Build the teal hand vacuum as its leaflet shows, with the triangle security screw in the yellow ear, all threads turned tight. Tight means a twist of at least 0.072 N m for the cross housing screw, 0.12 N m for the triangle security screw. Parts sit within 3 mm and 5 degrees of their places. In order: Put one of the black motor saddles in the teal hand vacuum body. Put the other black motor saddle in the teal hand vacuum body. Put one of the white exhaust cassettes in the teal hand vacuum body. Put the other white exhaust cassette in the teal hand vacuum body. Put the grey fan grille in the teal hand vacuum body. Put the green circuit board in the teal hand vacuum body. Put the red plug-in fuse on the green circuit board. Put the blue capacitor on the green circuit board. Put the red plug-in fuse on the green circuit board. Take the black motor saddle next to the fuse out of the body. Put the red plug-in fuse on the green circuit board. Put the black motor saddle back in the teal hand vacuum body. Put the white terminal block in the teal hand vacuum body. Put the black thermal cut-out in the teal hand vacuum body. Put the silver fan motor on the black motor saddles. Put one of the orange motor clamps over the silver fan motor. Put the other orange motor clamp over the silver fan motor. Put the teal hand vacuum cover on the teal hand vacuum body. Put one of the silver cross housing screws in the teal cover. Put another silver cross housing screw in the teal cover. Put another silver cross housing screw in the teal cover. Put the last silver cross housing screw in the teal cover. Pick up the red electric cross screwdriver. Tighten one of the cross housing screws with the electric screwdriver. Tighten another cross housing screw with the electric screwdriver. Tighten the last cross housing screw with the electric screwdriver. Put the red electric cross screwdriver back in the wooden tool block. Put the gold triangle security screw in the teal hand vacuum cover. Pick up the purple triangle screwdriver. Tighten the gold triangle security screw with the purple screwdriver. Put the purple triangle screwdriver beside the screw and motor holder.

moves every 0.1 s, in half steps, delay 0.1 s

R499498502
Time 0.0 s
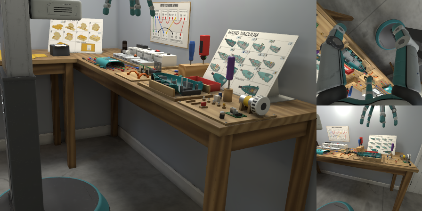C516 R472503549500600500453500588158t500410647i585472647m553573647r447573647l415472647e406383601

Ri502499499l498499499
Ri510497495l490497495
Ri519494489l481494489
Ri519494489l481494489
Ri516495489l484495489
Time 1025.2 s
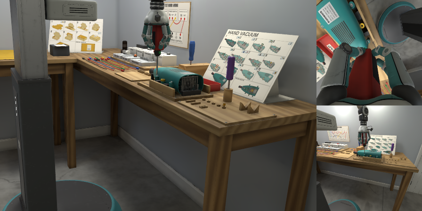C516 R498537608501600500438500579038t500471645i521492645m514521645r483519645l470489645e443388609

Rt498543468
R498508499t498543468
Rt498543468
Rt498543468
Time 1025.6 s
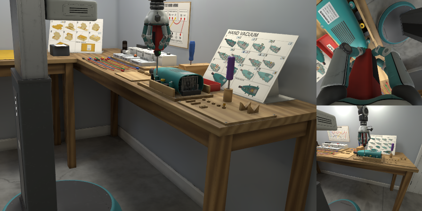C516 R498537608501600500438501579038t500471645i521492645m514521645r483519645l470489645e443388609

Rt498543468
Rt498543468
Rt498543468
Rt498543468i455507460
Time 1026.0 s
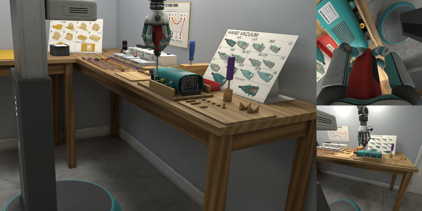C516 R498537608501600501438500578038t500471645i521492645m515520645r483519645l470490645e443388609

R499508497500502500500t498543468l556519437
Rt498543468l556518436
R498508499t498543468m477465468l556517436
Rt498543468l556514436
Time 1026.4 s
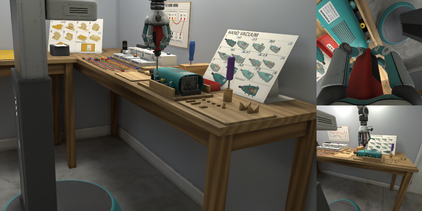C516 R499537608501600501437500578038t500471645i522488645m520518645r488522644l472493645e443388609

Rt498543468i454512459m472468468r519455454l556512435
Rt498543468m469470468l556509436
R493506496t498543468i454514459l555508438
Rt498544468i454515459m468471468l555508441
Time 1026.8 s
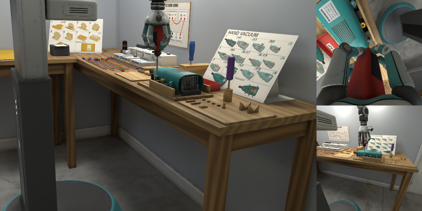C516 R499537608501600501436500577038t500470645i523487645m522517645r490522644l473494645e443388609

Rt498544467l554508443
Rt498544468m467471468l555507444
R495508497t498544467i454515459m466471467l555507443
Rt498544467i454516459m466472467r516455455l555506443
Rt498544467l555506444
R497506498t498544468m465472467l555505446
